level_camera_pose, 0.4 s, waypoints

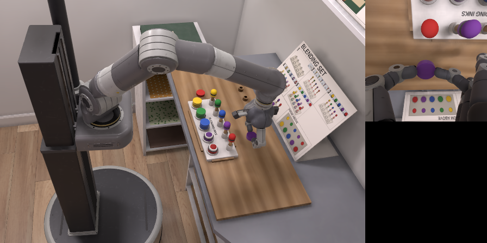R 329 1003 877, 0 100 3, -18 -3 98, 32, tips 0 -29 158, 30 108 170, 0 26 159, -30 106 172. Base. Camera 1098, 5 73 68, 100 -7 0
R582751469500600503482497598032t500500500i500500500m500500500r500500500 B500500500

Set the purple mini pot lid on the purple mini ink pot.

R568736472499600503462497592017t500513494i500498501m500479490r500502498
